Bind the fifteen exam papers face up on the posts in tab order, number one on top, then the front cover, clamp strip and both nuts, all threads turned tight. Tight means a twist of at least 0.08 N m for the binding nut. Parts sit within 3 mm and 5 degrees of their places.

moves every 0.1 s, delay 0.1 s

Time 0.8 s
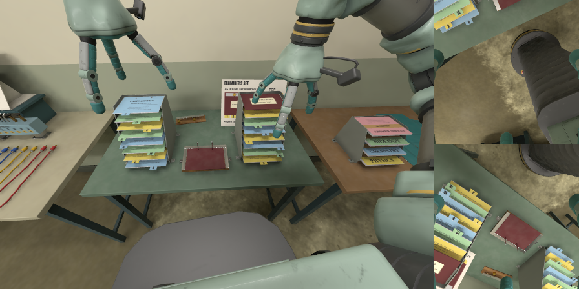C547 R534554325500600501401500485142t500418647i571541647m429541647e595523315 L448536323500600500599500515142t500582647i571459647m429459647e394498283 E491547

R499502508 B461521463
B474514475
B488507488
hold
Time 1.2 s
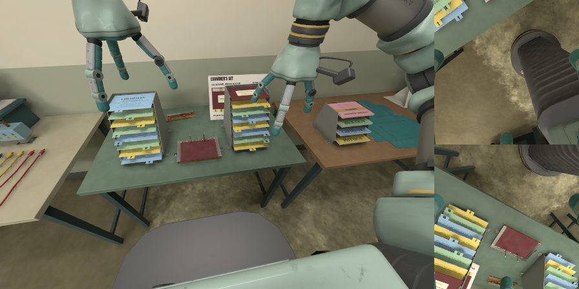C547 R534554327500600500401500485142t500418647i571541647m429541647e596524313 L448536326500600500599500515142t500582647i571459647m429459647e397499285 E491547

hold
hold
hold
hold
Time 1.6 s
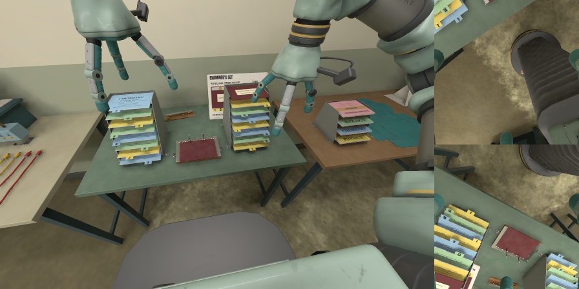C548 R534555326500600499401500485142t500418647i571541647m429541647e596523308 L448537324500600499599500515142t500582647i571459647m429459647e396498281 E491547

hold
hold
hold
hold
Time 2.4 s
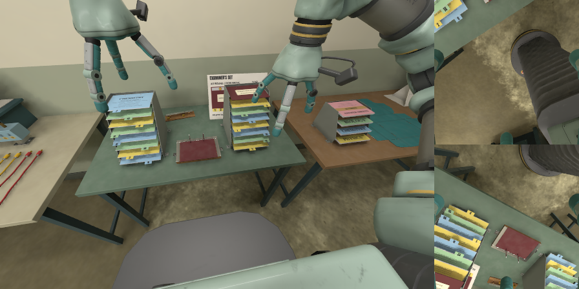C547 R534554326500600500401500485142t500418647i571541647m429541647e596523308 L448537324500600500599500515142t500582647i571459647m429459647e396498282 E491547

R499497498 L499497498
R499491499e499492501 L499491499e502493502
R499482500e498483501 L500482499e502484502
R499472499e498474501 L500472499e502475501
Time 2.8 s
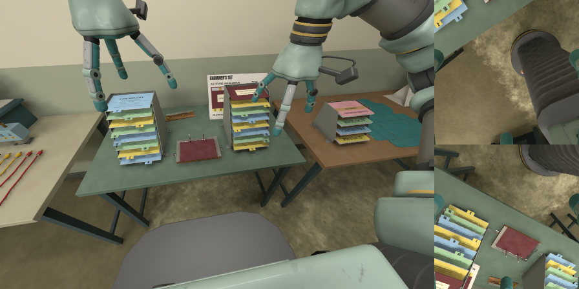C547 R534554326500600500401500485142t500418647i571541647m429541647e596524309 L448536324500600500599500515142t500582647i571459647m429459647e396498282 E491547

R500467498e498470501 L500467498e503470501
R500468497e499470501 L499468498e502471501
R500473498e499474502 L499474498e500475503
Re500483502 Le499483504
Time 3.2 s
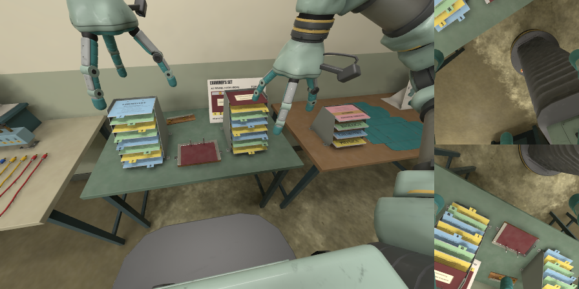C547 R534553326500600500401500485142t500418647i571541647m429541647e596523309 L448535324500600500599500515142t500582647i571459647m429459647e396498282 E491547

hold
hold
R499499499
hold
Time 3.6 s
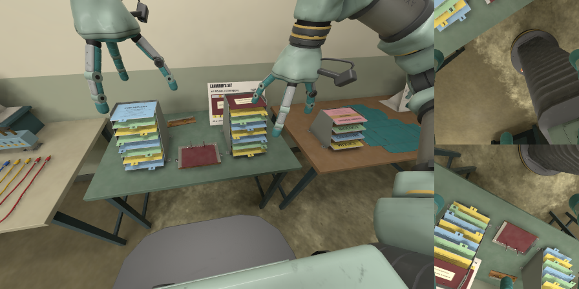C547 R534555326500600500401500485142t500418647i571541647m429541647e596524309 L448537324500600500599500515142t500582647i571459647m429459647e396498282 E491547

hold
hold
R500502500500492502500t500507500i494496500m506496500 L497502499501503496500t500492500i493504500m507504500
R501507502500483503500t500512500i490494500m510494500 L495507501501505493500t500488500i489506500m511506500
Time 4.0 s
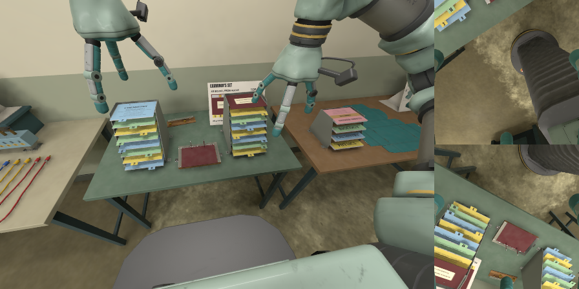C547 R534555326500600500401500485142t500418647i571541647m429541647e596523309 L448537324500600500599500515142t500582647i571459647m429459647e395498282 E491547

R502512505501474506500t500511500i490495500m510495500 L491513503502508488500t500489500i490506500m510506500
R502515506502467507500t500509499i491495499m509495499 L490517504502509485500t500491500i491505500m509505500
R502518508503463510500t500506500i491495500m509495500 L487520504503509482500t500494500i490506500m510506500
R503520508503460511500t500505500i491494500m509494500 L486522505504508481500t500495500i490506500m510506500
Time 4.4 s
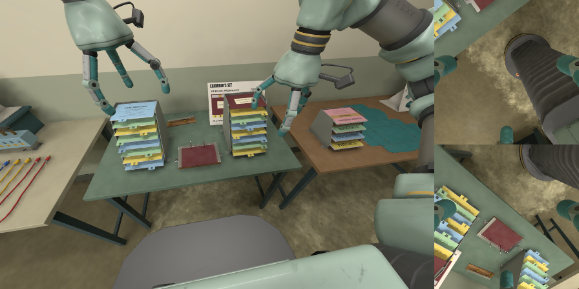C547 R535559328494600500409494459118t500432647i558533647m442533647e599527308 L446541325512599501599488507118t500568647i558466647m442466647e389504282 E491547

R503522510505458513500t500506500i490494500m510494500 L485524505505507479500t500495500i491505500m509505500
R504523510506456514500t500507500i490494500m510494500 L485526506505505478500t500493500i490506500m510506500
R505526511509455516500t500508500i490495500m510495500 L484529506505503477500t500492500i490506500m510506500
R505527512511455517500t500508500i490494500m510494500 L483531507506500477500t500492500i490506500m510506500
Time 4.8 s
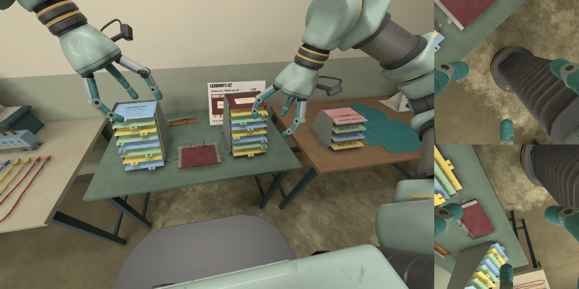C547 R536566331480598499439487422095t500440647i546527647m454527647e605535306 L443549328534594504594466498095t500560647i546473647m454473647e377518281 E491547

R506529513513456519500t500508500i490494500m510494500 L482533507506497477500t500492500i490506500m510506500
R506530513515457519500t500508500i490494500m510494500 L482534507505494477500t500492500i489506500m510506500
R506531514518459520500t500508500i489494500m511494500 L482535507504491477500t500491500i489506500m511506500
R506532514521461520500t500511500i489494500m511494500 L482535507504489477500t500489500i489506500m511506500
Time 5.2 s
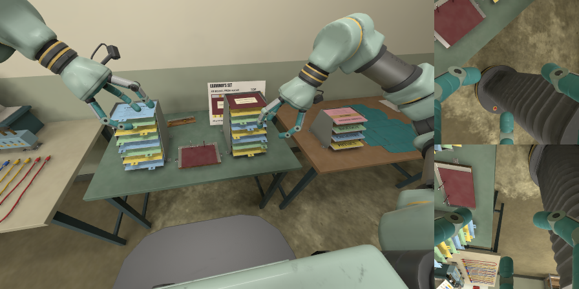C547 R537575336462592498485491402071t500450647i535520647m465520647e613545300 L438559331556582510582443498070t500550647i534480647m466480647e365536275 E491547

R506533514524463520500t500512500i489494500m511494500 L481536507503486478500t500488500i489506500m511506500
R506534514527465519500t500512500i489494500m511494500 L481537508501484479500t500488500i489507500m511506500
R506535515529468518500t500512500i489494500m511494500 L480539508499481479500t500487500i489507500m511507500
R506536515531471517500t500513500i493496500m507496500 L481539509498480480500t500487499i494503499m505503499
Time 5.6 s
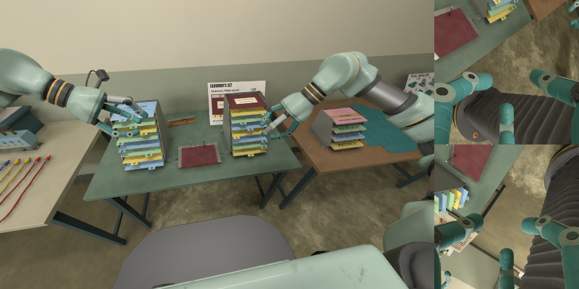C547 R538586341443582501524518405043t500464647i522513647m478513647e619555293 L433571334572566522566426508041t500536647i522488647m478487647e357552265 E491547

R507536516532475516500t500513500i495497500m505497500 L481540509497478480500t500487499i495503499m506503499
R506537515534478514500t500513500i496498500m504498500 L481540509496477481500t500487500
R507537516535482512500t500504498i493496497m507496497 L481541508495476482500t500494498i489506496m511506496
R506538515534487510500t500512494i482489490m518489490 L481541508494476482500t500498500i499501500m501501500
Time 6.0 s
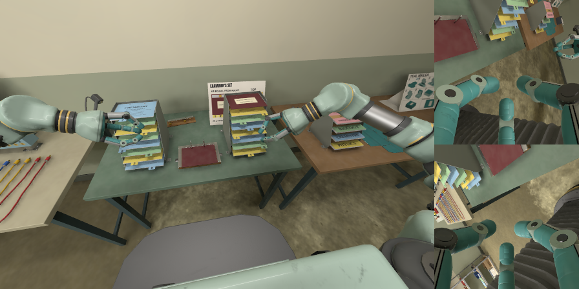C547 R539596346430571508542549423024t500478647i516510647m484510647e623563286 L428582338577553535548415522023t500522646i516491646m484491646e353563254 E491547

R506537515530494509500t500503499i496498498m504498498 L481541509494476483500t500495498i494503497m505503497
R506538515524501508500t500511497i490494495m510494495 L481541509496477484500t500485494i486508491m514508491
R506538515518508508500t500514494i485492490m515492490 L481541509499478487500t500501500i501499500m499500500
R505538515513513508500t500497502i505503503m495503503 L481541509502479489500t500496498i495503497m506504497
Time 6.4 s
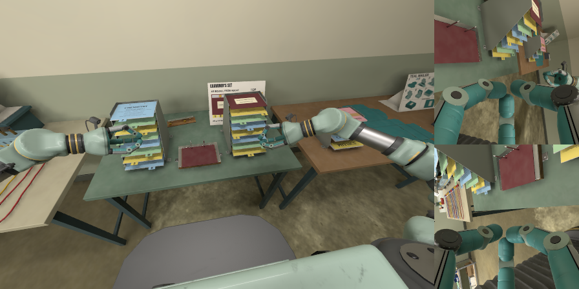C547 R541609352422557524541577451001t500488643i506503642m494503642e626569279 L421596342574540554520410538000t500510643i506497642m494497642e351570245 E491547

R505537515510516508500t500493504i509507505m491507505 L482541509504479492500t500506504i508494505m492495505
R504537515509518508500 L482540509505479493500
R504536515508519508500 L482539509505479494500m493495504
R504537514508519508500 L483539508505479494500
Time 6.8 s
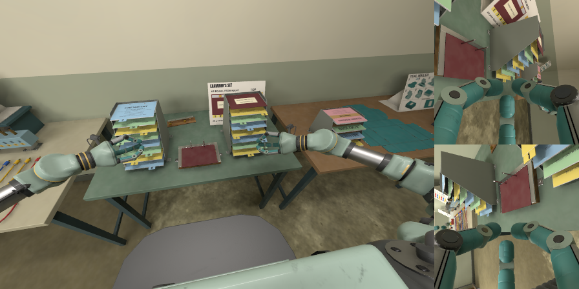C547 R542621358423547543526585454016t500484646i513508647m487508647e626575276 L415609346564531571503407538014t500516646i512493646m488493646e352577240 E491547

R504536514508520508500i501500500m499500500 L483539509505478494500
R504536514508521507500 L483539508505478495500i501500500
R504535514508521506500 L483538509504479498500
R504534513508521505500 L484537508503480501500
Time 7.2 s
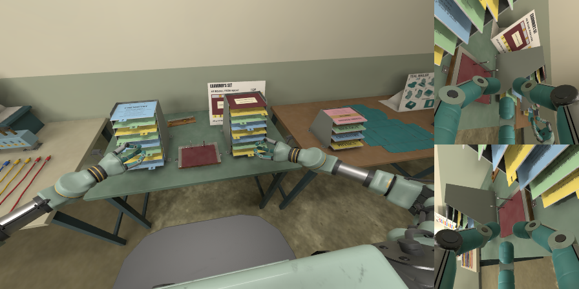C547 R544633363431536563509590458018t500483647i515508647m485508647e624585273 L409621350547523585489406532017t500517647i514492647m486492647e355587237 E491547

R504533513507521504500 L485535508502481503500
R504532513507520502500 L485534508502481504500
R503531512507520500500 L486533508503481504500
R502530512507520500500 L487532508503481504500
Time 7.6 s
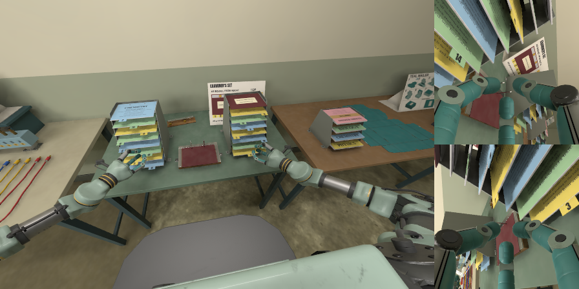C547 R545643368445528579497594465018t500483647i515508647m485508647e619596272 L404633353528522594485405527017t500517647i515492647m486492647e357592239 E491547

R502529511506521500500 L488531507502481504500
R502527511506520500500 L488529507502482504500
R502525510505518496500 L489527506501483506500
R501524509505515492500 L489526506500485509500
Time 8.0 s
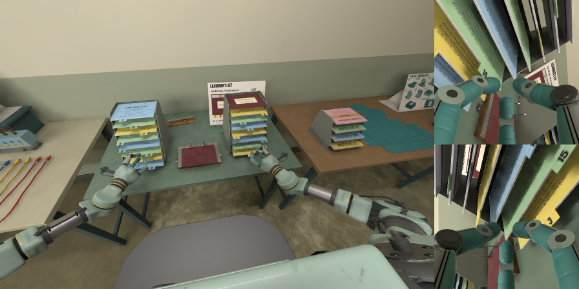C547 R547652373463522590490596473018t500483647i515508647m485508647e612606273 L399643356508520598484403521017t500517647i515492647m486492647e363600242 E491547

R501521508504512489500 L490523506499487511500
R501519508503510488500 L491521505498489511500
R502516507503509489500 L492518505498491510500
R501513506503507491500 L494515503499492508500
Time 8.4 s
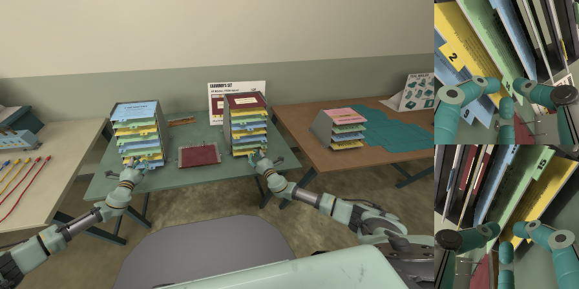C547 R547659376478521595497597478018t500483647i515508647m485508647e604614273 L396650358492521598492402520017t500517647i515492647m486492647e368607245 E491547

R501509503502505494500 L496509502
L498504500500497503500
hold
L500499499
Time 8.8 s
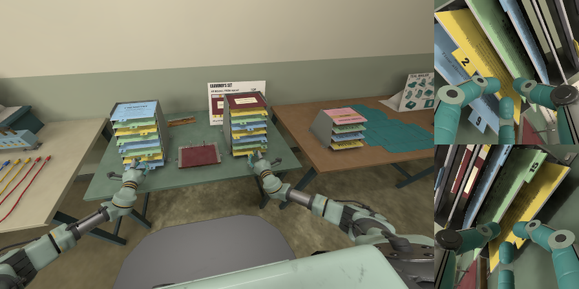C547 R548662377485521597503598480018t500483647i515508647m485508647e600618274 L394654359485521597497402520017t500517647i515492647m486492647e372610246 E491547

hold
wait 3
R500497499 L500497499
hold
hold
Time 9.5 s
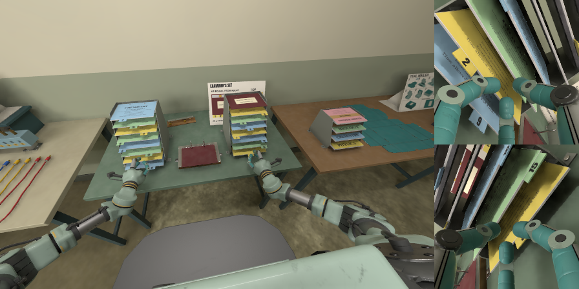C547 R548662377485521597503598479018t500483647i515508647m485508647e599618274 L394654359485521597497402520017t500517647i515492647m486492647e372610247 E491547

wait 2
R499499503
R498499508
R495501516
R493502523
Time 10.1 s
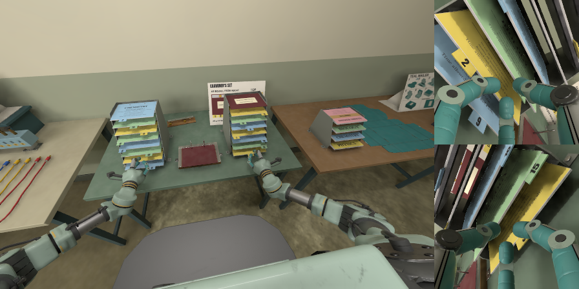C547 R548662378485521597503598480018t500483647i515508647m485508647e599618275 L394653359485521597497402520017t500517647i515492647m486492647e371610247 E491547

R492503528
R492502529
R493502524
R495501518
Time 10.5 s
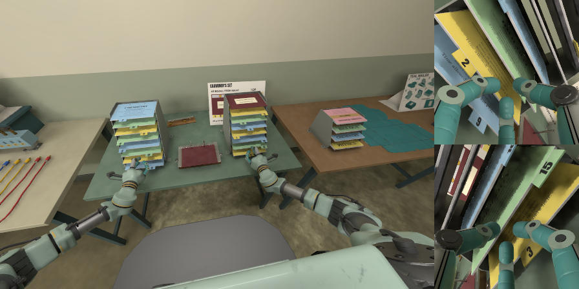C547 R546663386485520597503598480018t500483647i515508647m485508647e594619280 L394654359485521597497402520017t500517647i515492647m486492647e371610247 E491547

R497500510
hold
R499498501
Rt500504500i496498500m504498500 L501498499
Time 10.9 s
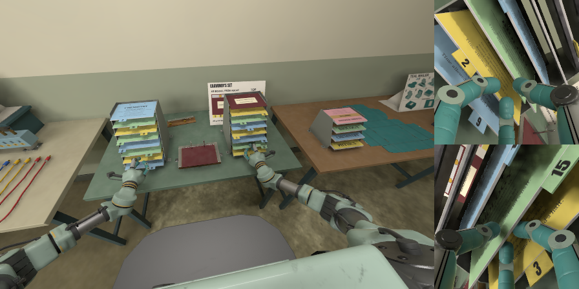C547 R544664391485521597503598480018t500483647i515508647m485508647e590619283 L394654359485521597497402520017t500517647i515492647m486492647e372610246 E491547

Rt500505500i495498500m505498500
Rt500505500i495497500m505498500
Rt500505500i495497500m505497500
Rt500505500i495497500m505497500
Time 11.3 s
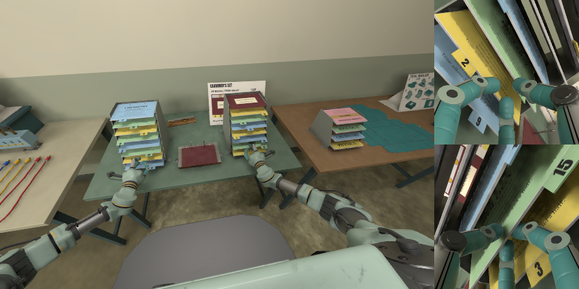C547 R544664391485521597503598479009t500488647i511507647m489507647e590619283 L394653359485521597497402520017t500517647i515492647m486492647e372610246 E491547

Rt500500499i495497499m505497499
Rt500502499i497498499m503498499
R501498495503500500500t500514492i484490488m516490488
R502498491506500501500t500526484i472483475m528483475
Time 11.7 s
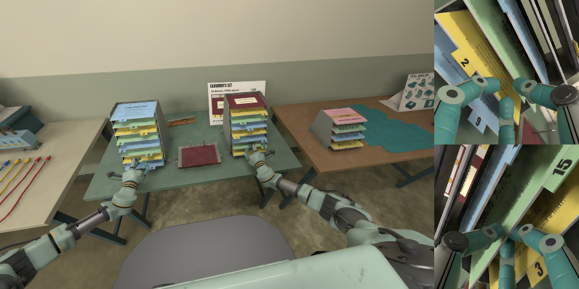C547 R544664391485521597503598480005t500488647i508505648m492506648e590619283 L394653359485521597497402520017t500517647i515492647m486492647e372610247 E491547

R504497482511500502500t500532477i465479463m535479463
R505496474515500502500i466479465m534479465
R506496462516500503500
R507495452514500502500m533479466
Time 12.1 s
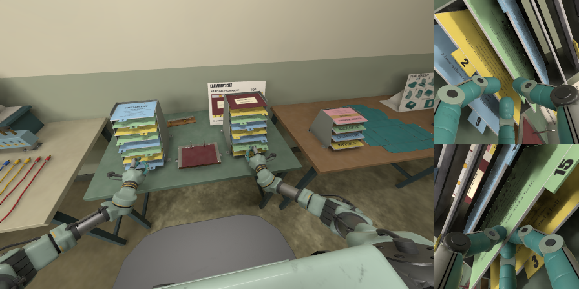C547 R545663387485512598502599488000t500492646i505505645m495505645e590622279 L394653359485521597497402520017t500517647i515492647m486492647e372610246 E491547

R509495442510500502500
R510495435
R507495434
R501492438
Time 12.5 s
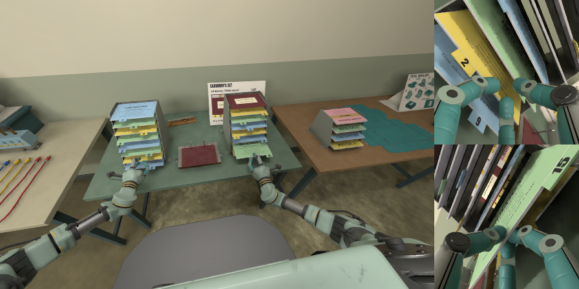C547 R547662371485500599500600500000t500492646i505505645m495505645e595625267 L394653359485521597497402520017t500517647i515492647m486492647e372610246 E491547

R486488450500500500500
R470484463499500500500
R453480477498500499500
R441479487497500499500e475517502
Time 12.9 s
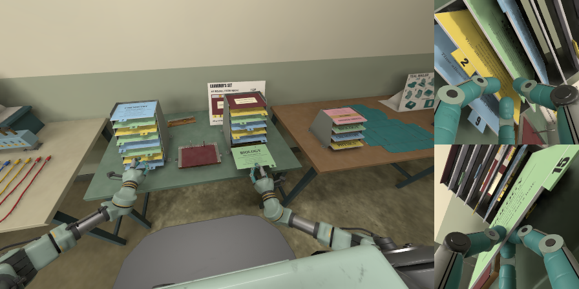C547 R544659354485500599500600500000t500492646i505505645m495505645e599625256 L394653359485521597497402520017t500517647i515492647m486492647e371610247 E491547

R434480494497500499500
R430483498
R428488501
R428492502
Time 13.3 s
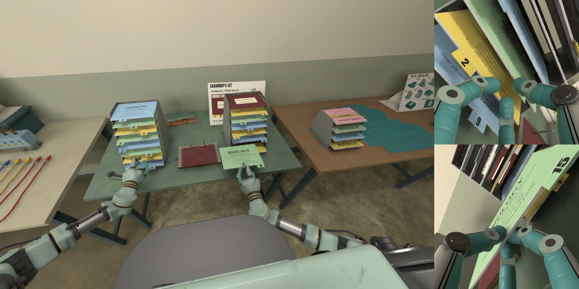C547 R525654351485503599501600497000t500492646i505505645m495505645e590631257 L394653359485521597497402520017t500517647i515492647m486492647e372610247 E491547

R428495504
R428496505
R428497506
R429497508e435508519
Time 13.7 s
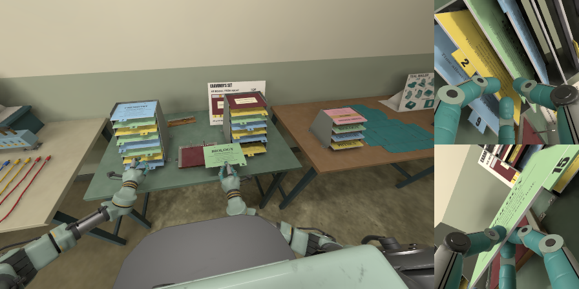C547 R503652353485503599501600497000t500492646i505505645m495505645e572638260 L394653359485521597497402520017t500517647i515492647m486492647e372610247 E491547

R432499511
R437499513
R449499513
R463499510
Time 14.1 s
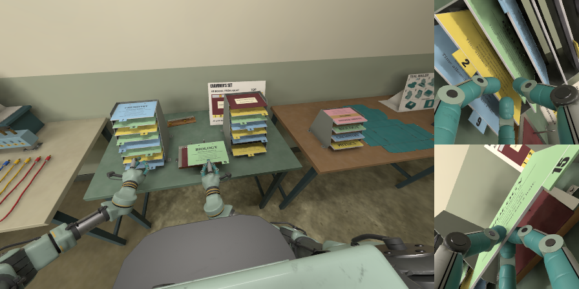C547 R481652357485503599501600497000t500492646i505505645m495505645e552640266 L394653359485521597497402520017t500517647i515492647m486492647e372610247 E491547

R479499506
hold
hold
R500498499
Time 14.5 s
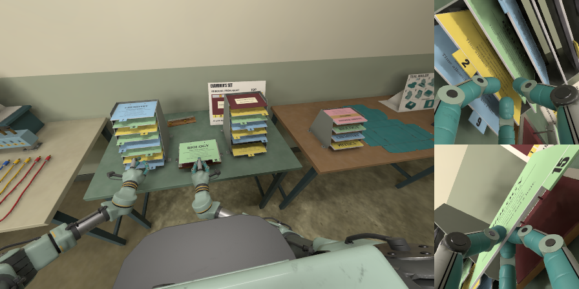C547 R471652359485503599501600497000t500492646i505505645m495505645e542639269 L394653359485521597497402520017t500517647i515492647m486492647e372610247 E491547

hold
hold
R500499504
R500500509
R499501517499500500500
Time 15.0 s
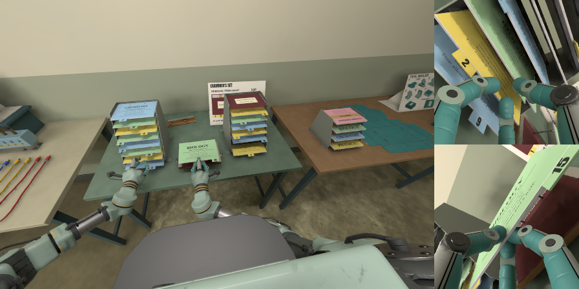C547 R471652360485503599501600497000t500492646i505505645m495505645e542639269 L394653359485521597497402520017t500517647i515492647m486492647e372610247 E491547

R498503523
R497504523
R498505519499500501500
R499506512
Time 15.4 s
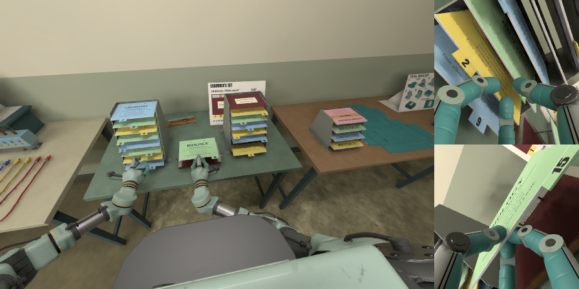C547 R470653366485504599501600496000t500492646i505505645m495505645e539637273 L394653359485521597497402520017t500517647i515492647m486492647e372610247 E491547

R500506506
R501506502
R501504500
R501502499
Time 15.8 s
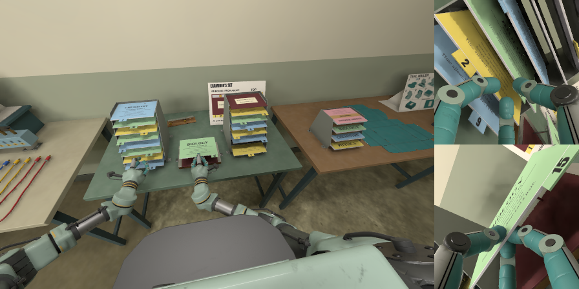C547 R469656369485505599500600495000t500492646i505505645m495505645e537636275 L394653359485521597497402520017t500517647i515492647m486492647e372610247 E491547

hold
hold
hold
hold
hold
